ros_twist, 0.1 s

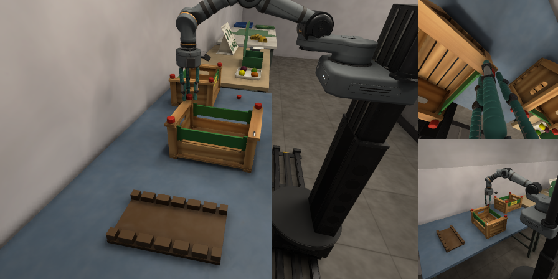R 682 91 960, 0 1 -100, 100 -7 0, 40. Base. Camera 396 977 1361, 17 -81 -56, -97 -23 3

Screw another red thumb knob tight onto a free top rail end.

twist: {linear: {x: -0.004, y: 0.000, z: -0.001}, angular: {x: 0.00, y: 0.00, z: 0.06}}
gripper: {position: 0.040}
cmd_vel: {linear: {x: 0.000, y: 0.000}, angular: {z: 0.00}}
